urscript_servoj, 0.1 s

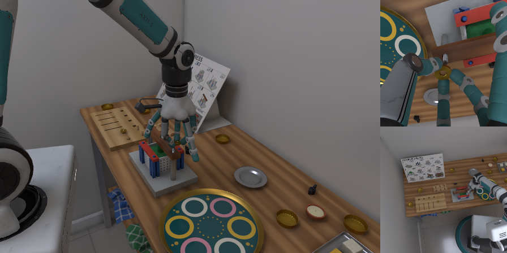R joints -31 10 120 0 50 -5, 435 224 989, 0 0 -100, 81 59 0, 19, tips 0 -16 147, 89 -29 145, 10 14 148, -11 15 146, -95 -31 143. Torso joints 665. Base. Camera 282 -432 1416, 25 84 -49, 96 -27 3
servoj([-0.5357, 0.1794, 2.0938, -0.0008, 0.8666, -0.0958])
rq_move(225)
set_thumb([0.000, -0.016, 0.147])
set_index([0.089, -0.029, 0.145])
set_middle([0.010, 0.014, 0.148])
set_ring([-0.011, 0.015, 0.146])
set_little([-0.095, -0.031, 0.143])
set_torso([0.665])
set_base([0.000, 0.000, 0.0000])

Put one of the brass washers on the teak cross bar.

servoj([-0.5397, 0.1751, 2.1066, 0.0090, 0.8556, -0.0895])
rq_move(249)
set_thumb([0.000, -0.007, 0.141])
set_middle([0.002, 0.003, 0.141])
set_ring([-0.005, 0.009, 0.142])
set_little([-0.099, -0.032, 0.140])
set_base([0.000, 0.000, -0.0001])
